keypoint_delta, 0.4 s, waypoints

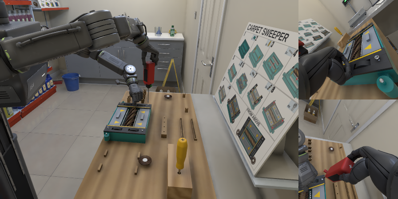R 4 269 918, 1 100 -1, 77 0 64, 35, tips 13 14 104, 20 62 106, 6 62 105, -9 36 47, -18 35 43. L -71 489 921, 11 94 -32, -32 34 89, 0, tips 14 -35 89, 16 -44 91, 6 -36 59, -9 -34 52, -18 -33 47. Base. Camera 548, 1 44 90, 100 -1 0

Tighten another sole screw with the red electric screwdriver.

R500500500511499508488499489t505543481i497478493m498477489r500500500l500500500 L500504501497502502500498494t500501500i500502499r500500500l500500500
